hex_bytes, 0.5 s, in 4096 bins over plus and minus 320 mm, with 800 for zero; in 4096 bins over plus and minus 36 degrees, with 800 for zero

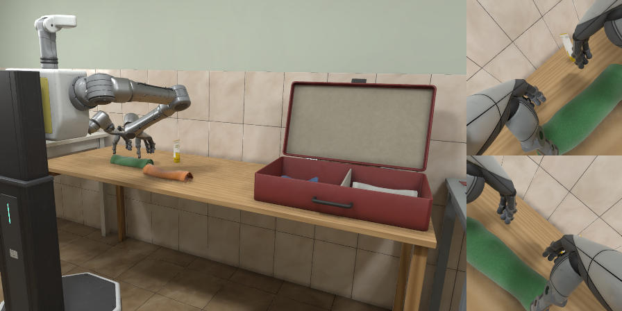R -505 431 1928, 3 100 6, 35 -7 93, 90, tips 10 -2 134, 25 104 135, 7 104 135, -11 104 131. L -653 431 2006, 3 100 7, -57 7 -82, 89, tips 10 2 134, 25 -103 136, 6 -103 135, -11 -104 131. Base. Camera 518, 1 22 98, 100 -3 0

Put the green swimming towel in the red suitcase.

8197E58787E780280022B8008008008008008008008008008008008007E882A8768187F57E623F800800800800800800800800800800800800800800800
